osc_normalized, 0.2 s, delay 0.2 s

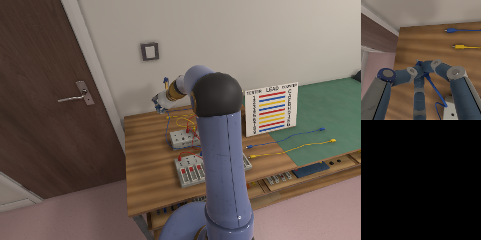R 667 70 988, 54 37 -76, -30 -76 -58, 2, tips 0 -4 142, 12 3 145, -10 2 145. Base. Head -15 44. Camera 19 129 1509, 70 -19 -69, -26 -97 0

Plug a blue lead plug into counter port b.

[-0.115, -0.093, 0.122, -0.279, 0.017, 0.142, 0.79, 0.000, 0.000, 0.000, 0.000, 0.000, 0.000, 0.000, 0.000, 0.000, 0.000, 0.000, 0.000, 0.000, 0.000]
